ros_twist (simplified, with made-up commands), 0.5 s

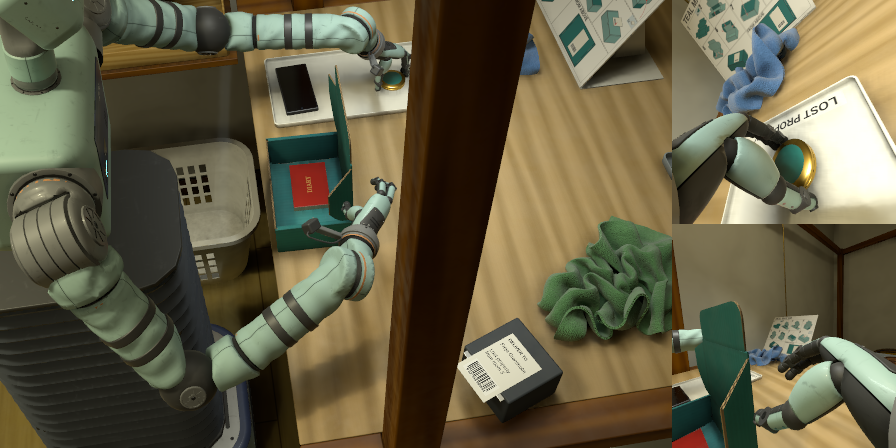R 491 -57 973, -10 84 -53, 87 33 36, 48, tips 13 9 105, 18 70 105, 4 70 105. L 641 383 816, 0 0 -100, -88 -47 0, 64, tips 12 -3 106, 17 -79 107, 3 -80 105. Base. Camera 309 -953 2082, 9 60 -79, 99 -17 -1

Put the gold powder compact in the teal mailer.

right_twist: {linear: {x: 0.000, y: 0.000, z: 0.000}, angular: {x: 0.00, y: 0.00, z: 0.00}}
right_gripper: {position: 0.048}
right_thumb: {thumb_x: 0.000, thumb_y: 0.000, thumb_z: 0.000}
right_index: {index_x: 0.000, index_y: 0.000, index_z: 0.000}
right_middle: {middle_x: 0.000, middle_y: 0.000, middle_z: 0.000}
left_twist: {linear: {x: 0.000, y: 0.001, z: 0.000}, angular: {x: 0.00, y: 0.00, z: 0.00}}
left_gripper: {position: 0.037}
left_thumb: {thumb_x: 0.002, thumb_y: -0.044, thumb_z: -0.009}
left_index: {index_x: -0.001, index_y: 0.035, index_z: -0.002}
left_middle: {middle_x: 0.000, middle_y: 0.024, middle_z: -0.002}
cmd_vel: {linear: {x: 0.000, y: 0.000}, angular: {z: 0.000}}
